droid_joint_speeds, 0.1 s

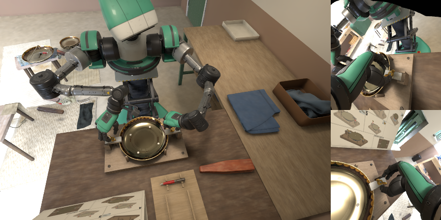R joints 108 38 -87 112 60 -115 114, 526 -146 105, -2 -5 -100, 66 -75 2, 25, tips 15 27 124, 24 67 126, 6 67 126, -10 41 63, -21 39 59. L joints 95 32 -66 69 117 -113 -94, 524 144 104, -7 -2 -100, 79 61 -7, 26, tips 15 -26 124, 23 -67 126, 6 -67 125, -10 -41 64, -21 -39 58. Torso joints 141. Base. Camera 934 12 796, -59 13 -80, 18 98 2

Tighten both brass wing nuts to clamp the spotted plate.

[0.00, 0.00, 0.01, 0.00, 0.00, 0.00, 0.00, 0.74, 0.000, 0.000, 0.000, 0.000, 0.000, 0.000, 0.000, 0.000, 0.000, 0.000, 0.000, 0.000, 0.000, 0.000, 0.000, 0.02, 0.01, -0.03, 0.00, 0.02, 0.01, -0.01, 0.73, 0.000, 0.000, 0.000, 0.000, 0.000, 0.000, 0.000, 0.000, 0.000, 0.000, 0.000, 0.010, 0.000, 0.000, 0.000, -0.001, 0.000, 0.000, 0.00]
